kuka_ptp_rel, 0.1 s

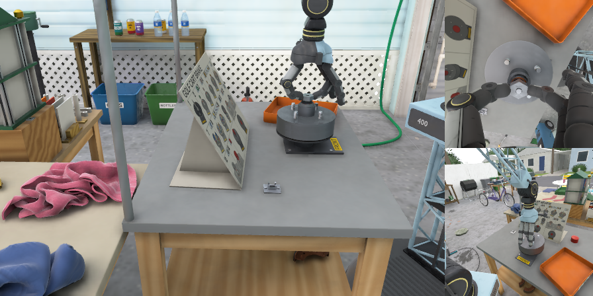R joints 19 8 -12 128 0 44 163, 456 -243 161, -1 -3 -100, -97 24 1, 28, tips 0 -27 158, 30 94 177, 0 24 161, -30 95 176. Torso joints 449. Base. Camera 1135 708 555, -35 -83 -44, -92 39 -1

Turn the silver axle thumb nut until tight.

PTP_REL {A1 0.09, A2 0.01, A3 -0.01, A4 0.04, A5 0.00, A6 -0.05, A7 -0.10}
GRIP(29.2)
